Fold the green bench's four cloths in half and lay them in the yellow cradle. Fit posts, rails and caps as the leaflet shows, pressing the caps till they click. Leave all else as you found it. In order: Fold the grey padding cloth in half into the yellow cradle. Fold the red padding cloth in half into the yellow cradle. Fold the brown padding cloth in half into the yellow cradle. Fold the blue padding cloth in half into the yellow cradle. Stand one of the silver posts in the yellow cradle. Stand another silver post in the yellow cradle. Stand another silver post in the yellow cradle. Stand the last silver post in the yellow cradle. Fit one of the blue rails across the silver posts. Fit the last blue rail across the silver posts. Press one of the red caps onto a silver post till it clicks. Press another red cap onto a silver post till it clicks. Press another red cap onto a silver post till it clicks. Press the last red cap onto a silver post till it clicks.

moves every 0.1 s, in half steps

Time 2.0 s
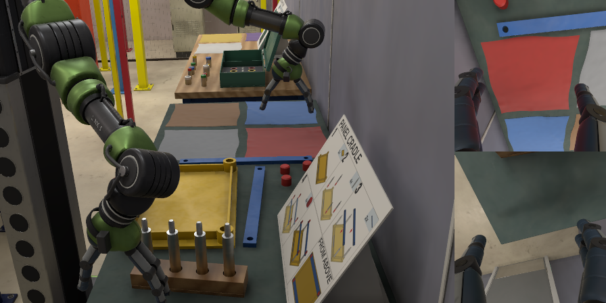C524 R448643429500600500598500478126t500425646i512574647m488574647e419551489 L539631627500600500402500522126t500575645i512426647m488426647e477543639

R497496503t500501500i500499500m500499500 L494496502t500499500i500501500m500501500
R497492503500496500500t500509500i500491500m500491500 L495498498497504499500t500491500i500509500m500509500
R497484503500490500500t500512500i500488500m500488500 L496502491494508496500t500488500i500512500m500512500
R497474503500482500500t500511500i500489500m500489500 L496508480489516494500t500489500i500511500m500511500
R497462503500474500500t500510499i500490499m500490499 L494512470485524491500t500489500i500511500m500511500
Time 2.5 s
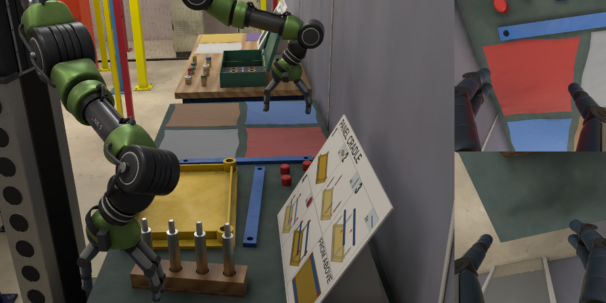C524 R448641429500600500599500483108t500436646i512562647m488562647e418554491 L539632625501600497403502525109t500564646i512438647m488438647e476545639

R496454506500468500500t500511500i500489500m500489500 L494514461482530488500t500489500i500511500m500511500
R496446506499462498500t500511500i500489500m500489500 L491518454479536487500t500489500i500511500m500511500
R495444504499458498500t500512500i500488500m500488500 L492516451477540486500t500489500i500511500m500511500
R495444504498456501500t500511500i500489500m500489500 L488514451479542485500t500489500i500511500m500511500
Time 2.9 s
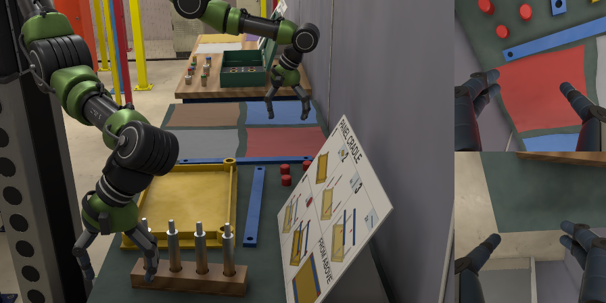C524 R448633429501600500600499503082t500450646i512549647m488549647e414561498 L539635617506599486410512543083t500551646i512450647m488450647e471551638

R494448502498456501500t500511500i500489500m500489500 L486512452479544485500t500489500i500511500m500511500
R493450505498456501500t500511500i500488500m500488500 L482510451481544486500t500489500i500511500m500511500
R493454505500456500500t500512500i500488500m500488500 L479508455481544486500t500489500i500512500m500512500
R495456504500456500500t500503499i500497499m500497499 L474508454481544486500t500499500i500501500m500501500
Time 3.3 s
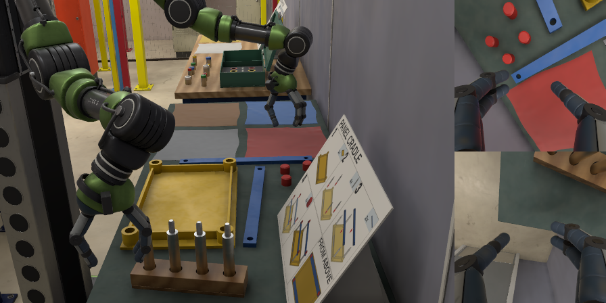C524 R447626429500600500597500526058t500461646i512537647m488537647e411566503 L537637609509596474423523560060t500539646i512462647m488462647e464557637

R494462502500456500500t500513497i500491498m500491498 L471506458481544486500t500491498i500507499m500507499
R494466502500456500500t500503500i500498500m500498500 L473502462484544487500t500495500i500505500m500505500
R495472504500456500500t500512498i500491499m500491499 L470500465486544487500t500492499i500507499m500507499
R495476504500456500500t500499501i500501501m500501501 L468500466486544488500t500484496i500514497m500514497
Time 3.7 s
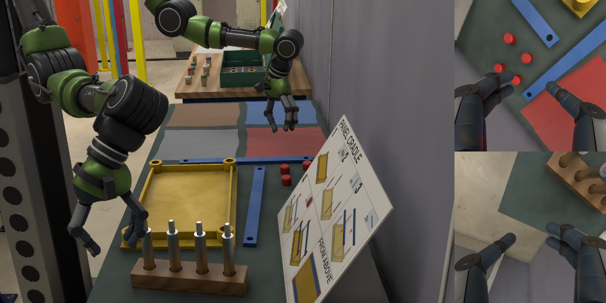C524 R447619429500600500585499552041t500471645i512529646m488529646e408569507 L532638601507592461446536576044t500531645i512470647m488470647e457563636

R496480510498456501500t500498501i500500501m500500501 L465500469486544488500t500501500i500501500m500501500
R495482515498456501500i500502501m500502501 L464498472488544488500t500504501
R498484527500456500500 L461498475490542487500t500508502
R500484535500456500500 L460498478491542489500
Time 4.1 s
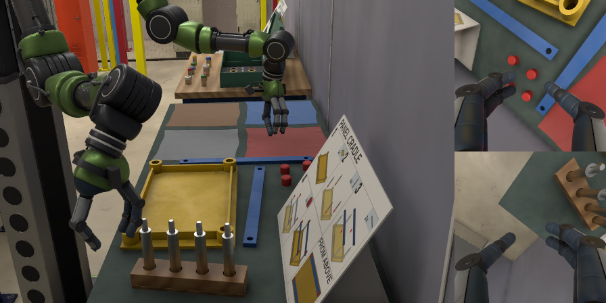C524 R446616431500600500569500572042t500470646i512530647m488530647e405572512 L526638595502589454469545584041t500530645i512472646m488472646e450568637

R502486545500456500500t500499500 L461498480492540490500
R500486552500456500500 L462498481493542490500i500499500m500499500
R503486559500456500500 L460496482493540490500
R504488566499456498500 L459494485493540488500
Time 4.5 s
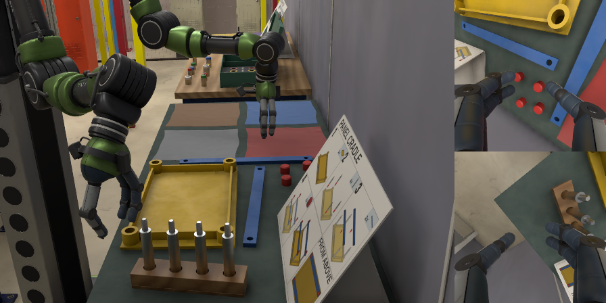C524 R447614439500600500548500588043t500469646i512530647m488530647e401576519 L520638592496587450493549587043t500531645i512471646m488471646e444571637

R507490573499456498500 L459494489495540487500
R507490578500456500500 L458492492495540487500
R508490581500456500500 L458492494495540489500
R507490584500456500500 L457492496498540490500
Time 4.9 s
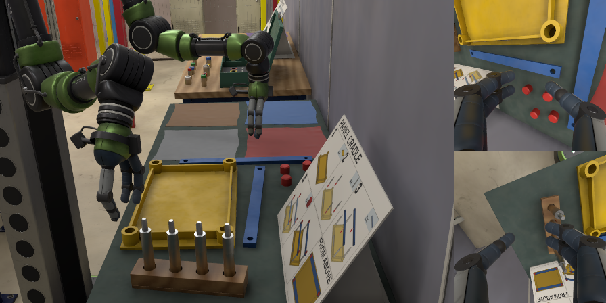C524 R448613451500600500524500597043t500469646i512530647m488530647e395580529 L513636590490586449516552584043t500531645i512470646m488470646e437575639

R509492587502456499500 L458492498497540488500
R509494589502456499500 L458492498499540487500
R509494587502456499500 L457492501499538487500
R509496587500456500500 L457490501501540487500
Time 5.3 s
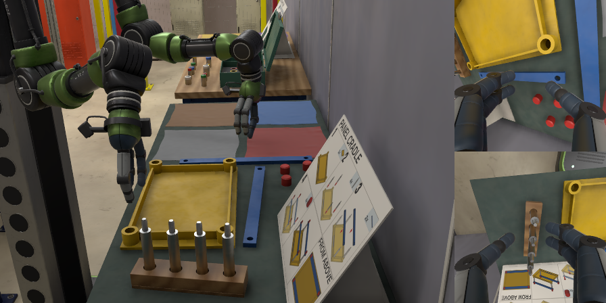C524 R450612466500600500499500600043t500469646i512530647m488530647e388582538 L506635589484586452539550577043t500531645i512470646m488470646e430578641

R509496587500456500500 L456488503502540488500
R510498585500456500500 L457488505502542488500
R511498587502458499500 L458486509502542488500
R511500587502458499500 L457488512503542486500
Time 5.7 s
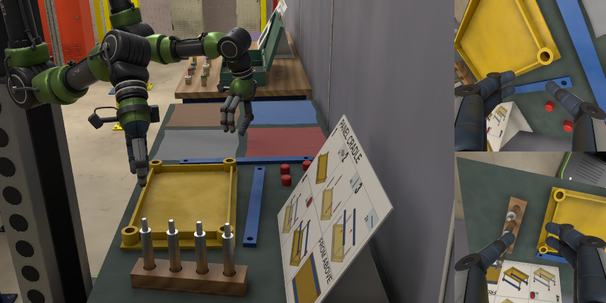C524 R452611480499600500473500596043t500469646i512530647m488530647e381583545 L499634590479588457559546566043t500531645i512470646m488470646e423580643

R510500591502456499500 L458486513503542486500
R512500595502456499500 L456484514505542485500
R512500599502456499500 L457482516506544484500
R513502603502456499500 L458480518508544484500
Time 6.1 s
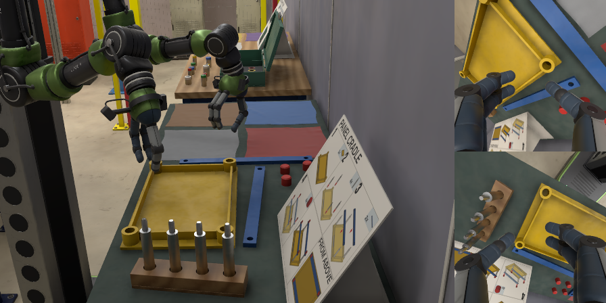C524 R455611495499600500450500587043t500469646i512530647m488530647e373583549 L492631592477591465578539550043t500531645i512470646m488470646e416582646

R514502605502456499500 L460480519508544484500
R515502607501456497500 L461478521508544484500
R516504610502456499500 L463476524509544481500
R515504613502456499500 L463474526511546480500
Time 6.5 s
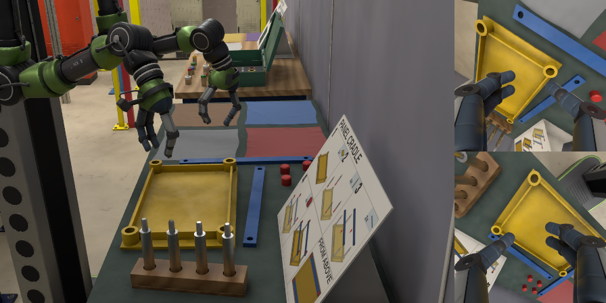C524 R457612513500600500429500571043t500469646i512530647m488530647e366582550 L486628596479595475591528530043t500531645i512470646m488470646e409583650

R517506617502456499500 L464472528511544480500
R517504619502456499500 L466470527511544480500
R519506622502456499500 L469468528513542479500
R520506624502456499500 L471464530513542479500
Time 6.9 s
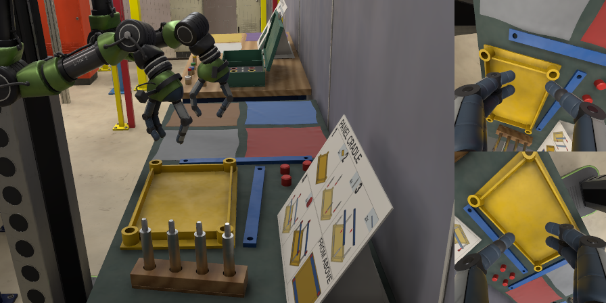C524 R461613533500600500414500550043t500469646i512530647m488530647e363582548 L480623601486598487599515506043t500531645i512470646m488470646e401583655

R519508622502458499500 L476464530516540480500
R518508614502460499500 L478464529514538481500
R513508599502466499500 L482468525513532484500
R512506580502474499500 L484474520509524485500
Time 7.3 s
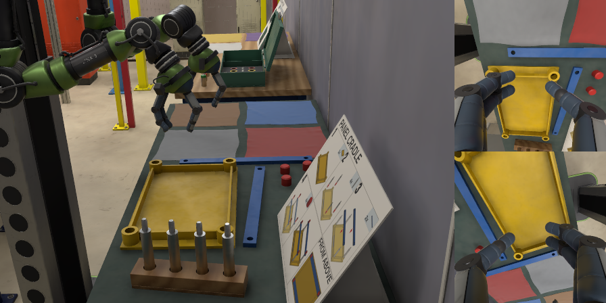C524 R464615552500600500404500529043t500469646i512530647m488530647e365582545 L477617606496600497599504485043t500531645i512470646m488470646e395583660

R507502553502484499500 L488482514507514491500
R504500529 L492490508504508494500
hold
hold
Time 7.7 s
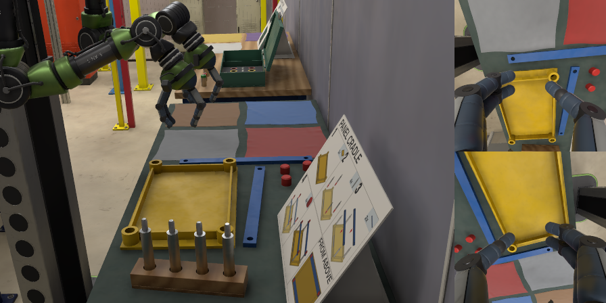C524 R465615559500600500402500522043t500469646i512530647m488530647e367582544 L476615608500600500598500478043t500531645i512470646m488470646e392582662

hold
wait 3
R496498500 L496498500
hold
hold
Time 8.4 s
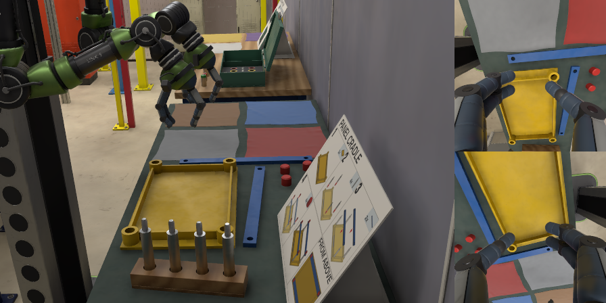C524 R465615559500600500402500522043t500469646i512530647m488530647e367582544 L476615607500600500598500478043t500531645i512470646m488470646e392582662

hold
hold
B499504502
B496515508
B492529516
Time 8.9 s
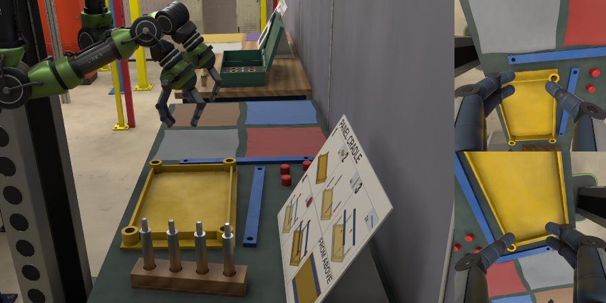C524 R465615560500600501402500521043t500469646i512530647m488530647e367582547 L475615609500600501598500479043t500531645i512470646m488470646e392582664

B488542524
B486551529
B484557532
R498498505 B484558532
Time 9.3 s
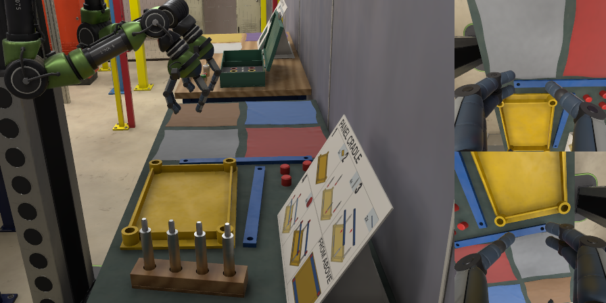C524 R467615590500600500401500513043t500469646i512530647m488530647e370582567 L473615640500600500599500487043t500531645i512470646m488470646e385582686

B484554530
B487545525
B490533519
B495519511
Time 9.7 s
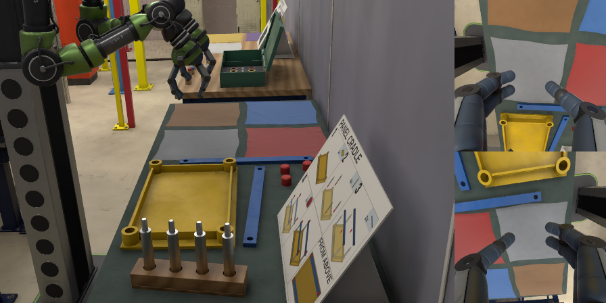C524 R466615618500600500400500506043t500469646i512530647m488530647e371582587 L469615668500600500600500494043t500531645i512470646m488470646e378582707

hold
hold
L502500495
R500500500500498500500
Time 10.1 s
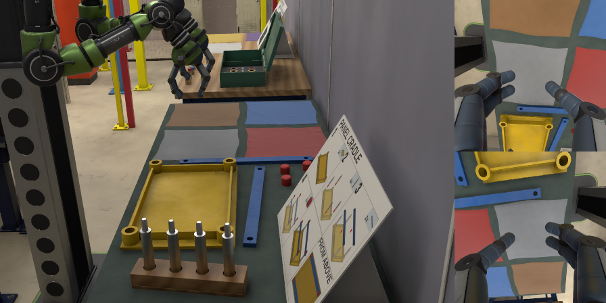C524 R466615619500600501400500506043t500469646i512530647m488530647e372582589 L469615668500600500600500495043t500531645i512470646m488470646e378582709

hold
hold
hold
hold
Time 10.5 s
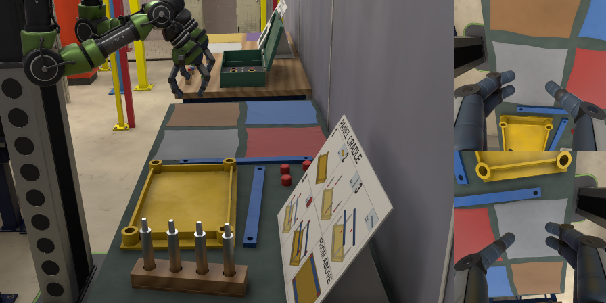C524 R466615620500600500400500505043t500469646i512530647m488530647e372582589 L468615670500600500600500495043t500531645i512470646m488470646e377582709

hold
hold
hold
hold
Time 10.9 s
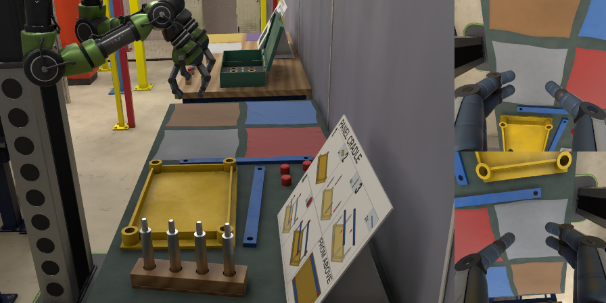C524 R466615619500600500400500505043t500469646i512530647m488530647e372582589 L469615669500600500600500495043t500531645i512470646m488470646e377582709

hold
R496506502e500508500 L496506502e500508500
R498520501e500522500 L498520501e500522500
R497540499e500538500 L497540499e500538500
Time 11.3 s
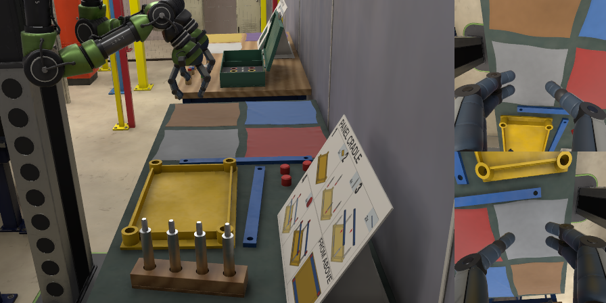C524 R466616620500600500400500505043t500469646i512530647m488530647e372583589 L468616669500600500600500495043t500531645i512470646m488470646e377583709

R497556499e497548499 L497556499e498548501
R497562499e497552499 L497562499e498552501
R498560501e497554499 L498560501e498552501
R498554501e500554500 L498554501e500554500
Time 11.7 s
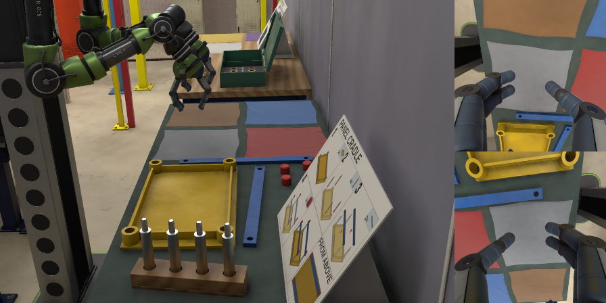C524 R466626619500600500400500505043t500469646i512530647m488530647e371592589 L468626669500600500600500495043t500531645i512470646m488470646e377592709

R498552501e500554500 L498552501e500554500
R498552501e500554500 L498552501e500554500
R498552501e500554500 L498552501e500554500
R498548501e503554501 L498548501e502554499
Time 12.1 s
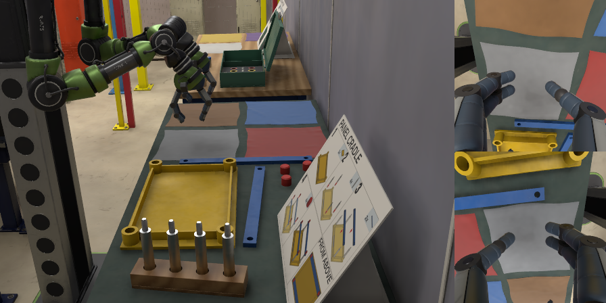C524 R466635620500600500400500505043t500469646i512530647m488530647e371601589 L469635669500600500600500495043t500531645i512470646m488470646e377601709

R498538501e503552501 L497538499e504552498
hold
hold
hold
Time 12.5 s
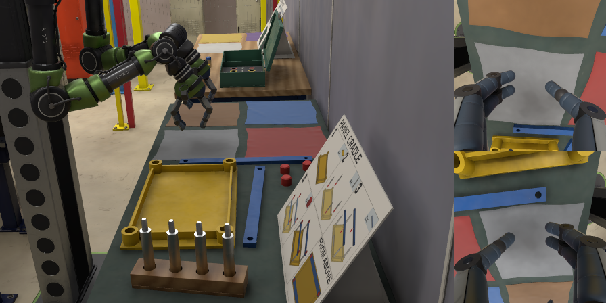C524 R466640620500600500400500505043t500469646i512530647m488530647e372607589 L469640669500600500600500495043t500531645i512470646m488470646e377607709

R497500499 L498500501
hold
hold
R498502501 L498502501
R498510501 L498510501
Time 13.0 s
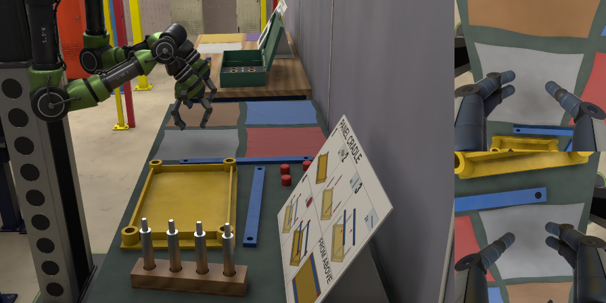C524 R466640620500600500400500505043t500469646i512530647m488530647e372607589 L469640669500600500600500495043t500531645i512470646m488470646e377607709

R499522503 L498522501
R499538503 L498538501
R500552504 L498552501
R499566507501500502500 L500564500501500502500
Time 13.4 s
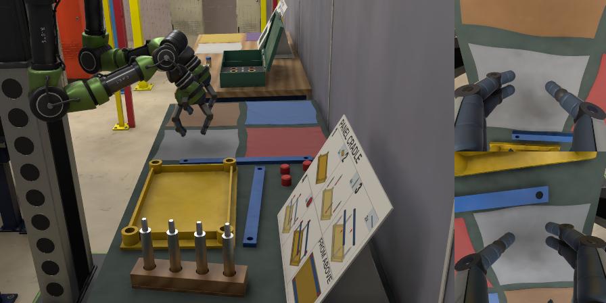C524 R466647620500600500400500505043t500469646i512530647m488530647e371607588 L469647669500600500600500495043t500531645i512470646m488470646e376607709

R499572509 L500572500
R501572508 L500572500
R500568506500500500500 L498568501498498501500
R500554504 L497556499
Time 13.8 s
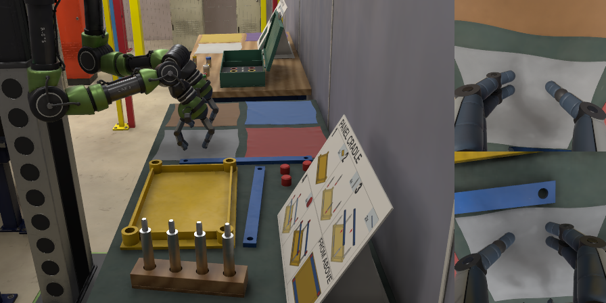C524 R467659621498600500400498505043t500469646i512530647m488530647e371607588 L469659669498600500600502495043t500531645i512470646m488470646e376607710

R499542503500500500500 L497542499
R499524503 L498524501500500500500
L498510501
hold
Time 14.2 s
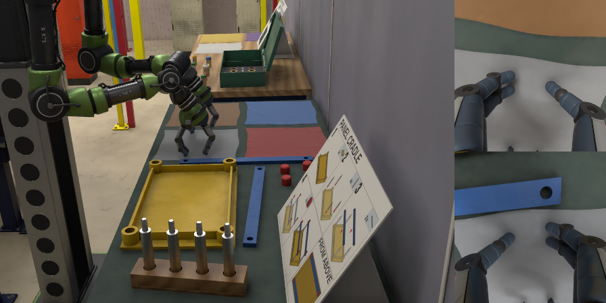C524 R467663622498600500400498505043t500469646i512530647m488530647e371607588 L469663669498600500600502496043t500531645i512470646m488470646e376607710

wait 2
R497502499 L497502499
R497504499 L497504499
R497506499 L497506499
R498506501 L498506501
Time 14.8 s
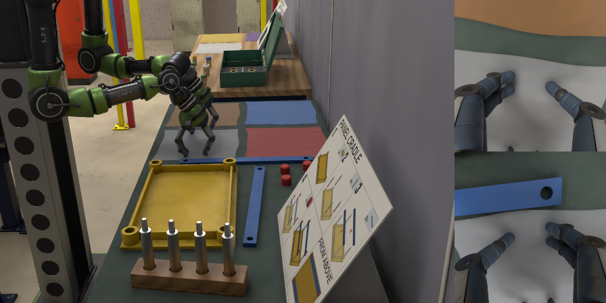C524 R467664622498600500400498505043t500469646i512530647m488530647e371607588 L469664669498600500600502496043t500531645i512470646m488470646e376607710

R498506501 L498506501
R498506501 L498506501
R498506501 L498508501
hold
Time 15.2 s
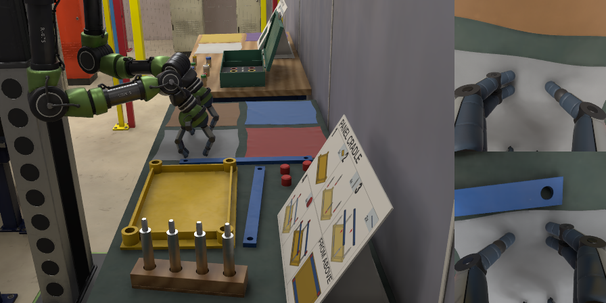C524 R467664622499600500400499505043t500469645i512530647m488530647e371607588 L469664669499600500600501496043t500530645i512470646m488470646e376607710

L498506501
Lt500501501
hold
Lt500502501
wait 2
Rt500502500i500497500m500497500 Lt500498500i500502500m500502500
Rt500508498i500493498m500493498 Lt500492498i500506499m500506499
Rt500513497i500489498m500489498 Lt500487497i500510498m500510498
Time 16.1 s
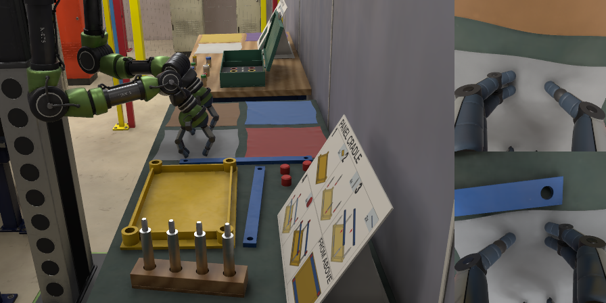C524 R467664622499600500400499505037t500472645i512528646m488526646e371607588 L469664669499600500600501496038t500528645i512473646m488473646e375607710

R498504501t500514496i500489497m500489497 Lt500486497i500510498m500510498
Rt500514496i500486497m500489497 Lt500485495i500512497m500511497
R500502500t500507499m500493499 Lt500492498i500509499m500507499
R500502500t500501501i500496500m500498501 Lt500498501i500505500m500503500
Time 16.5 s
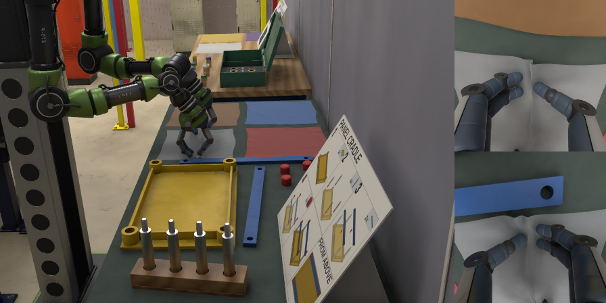C524 R467665622498600500400498505011t500487641i512515643m488515644e371607588 L469665669498600500600502496013t500513641i512481644m488484644e376607710

R497502499t500497503i500500502 L498502501t500503503i500502501m500499502
R497504499 L498504501t500504503i500501501
Rt500497502m500502502
Ri500502502 Lt500503501i500501501
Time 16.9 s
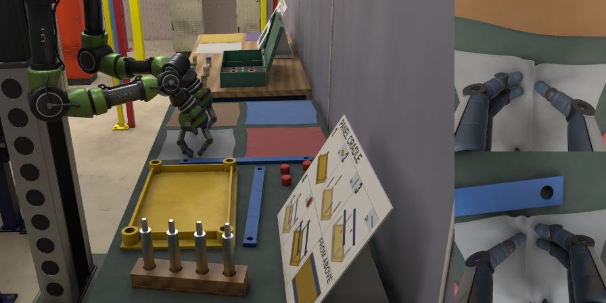C524 R467665622499600500400499505012t500485643i512515645m488515645e371607588 L469665669498600500600502496016t500515643i512481645m488484645e376607710

Rt500496502 Lt500503501i500500501m500498501
Ri500503501m500503501 L500506500
Rt500494502i500506501m500505501 Lt500505502i500498501m500496501
Rt500491502i500508501m500508501 Lt500508502i500496501m500494501
Rt500490502i500509501m500509501 Lt500509502i500495501m500493501
R500504500t500489503i500509502m500509502 Lt500510502i500494501m500493501
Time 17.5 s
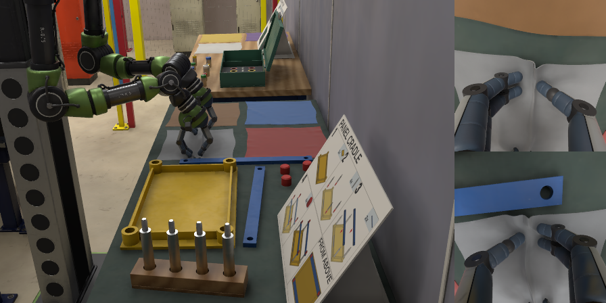C524 R467665622499600500400499505018t500483643i512519645m488518645e371607588 L469664669498600500600502496020t500518644i512481645m488481645e376607710

Rt500488503i500508502m500508502 L498506501t500510502m500493502
Rt500488503i500507502m500507502 Lt500511502i500494502m500494502
Rt500488503i500506502m500507502 Lt500510502i500494502m500494502
Rt500495502i500501501m500501501 L498506501t500501501i500499501m500499501
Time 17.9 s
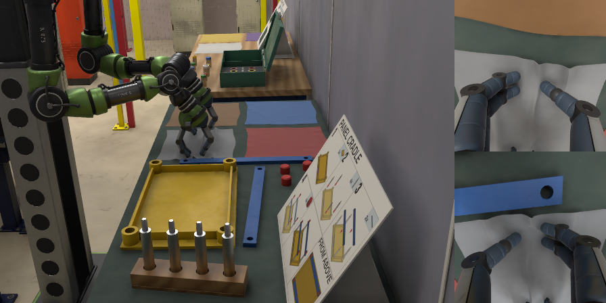C524 R467664622499600500400499505028t500478645i512523646m488523646e371607588 L469664669499600500600501496029t500524645i512478646m488478646e376607710

R497506499t500501500i500499500m500499500 Lt500494499i500503499m500503499
Rt500505499i500496499m500495499 L498506501t500489497i500507498m500507498
R497506499t500508497i500494498m500493498 Lt500488497i500508498m500508498
Rt500513496i500490497m500489497 Lt500485495i500512497m500512497
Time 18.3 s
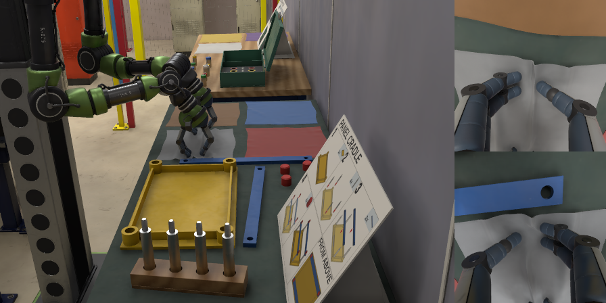C524 R467664622499600500400499505023t500480644i512521646m488521646e371607588 L469665669498600500600502496017t500515643i512481645m488482645e376607710

R497504499t500517494i500487496m500487496 Lt500489496i500511497m500510497
Rt500517492i500484495m500485495 Lt500491496i500511497m500509497
R500502500t500512495i500488497 L500502500t500497500i500506499m500504500
R498504501t500503500i500495500m500496500 L498502501t500502502i500501501m500500501
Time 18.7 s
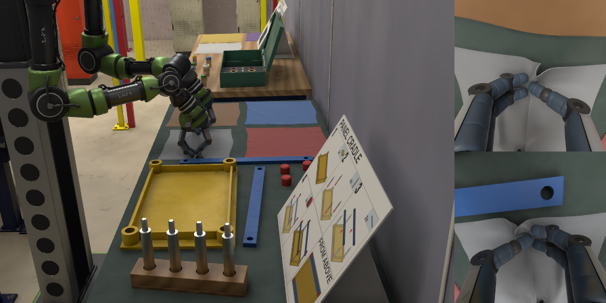C524 R467665622498600500400498505000t500496638i512509642m488509642e371607588 L469665669498600500600502496000t500506640i512489643m488490643e376607710

Rt500498502i500500501m500500501 L498504501t500504503i500499502m500498502
R497506499t500496504i500502502m500501502 Lt500505503
Rt500495504i500503502m500502502 Li500498502m500497502
Rt500495503i500504502m500503502 L498506501t500504502i500497502
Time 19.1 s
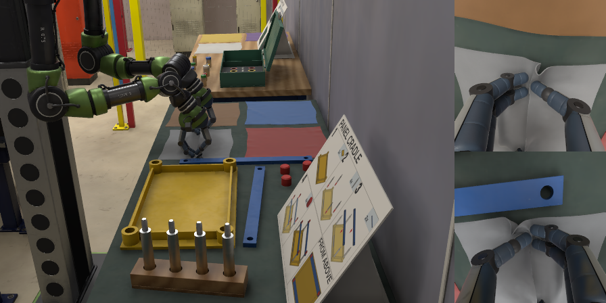C524 R467665622499600500400499505000t500493642i512508643m488509644e371607588 L469665669498600500600502496003t500510643i512489644m488490644e376607710

Rt500496502 Lm500496502
R499506498t500495502i500504502m500504502
Rt500493503i500506503m500505503 L498506501t500505502i500496502m500495502
Ri500505503 Li500497502
R497506499t500493503i500505503 Lt500507503i500496503m500495503
R497506499t500497502i500503502m500503502 L498504501t500502501i500498501m500498501
Rt500503499i500499500m500498500 Lt500494498i500504499m500504499
